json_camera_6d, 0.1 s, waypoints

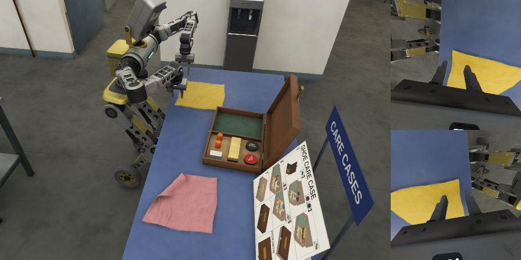R -102 -195 1681, 0 56 83, -99 -11 7, 40. L -70 -356 1864, -6 89 46, 99 11 -8, 40. Base. Camera 1037, 3 -75 -66
{"right": {"position": [-0.102, -0.195, 1.681], "rotation": [-0.130, 0.819, -0.559, -0.992, -0.107, 0.074], "gripper": 0.040}, "left": {"position": [-0.070, -0.356, 1.864], "rotation": [0.119, -0.451, 0.885, 0.991, 0.108, -0.078], "gripper": 0.040}, "base": [0.000, 0.000, 0.000]}

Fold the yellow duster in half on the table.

{"right": {"position": [-0.105, -0.170, 1.704], "rotation": [-0.140, 0.819, -0.556, -0.990, -0.112, 0.084], "gripper": 0.040}, "left": {"position": [-0.074, -0.328, 1.884], "rotation": [0.121, -0.453, 0.883, 0.991, 0.108, -0.080], "gripper": 0.040}, "base": [0.000, 0.000, 0.000]}
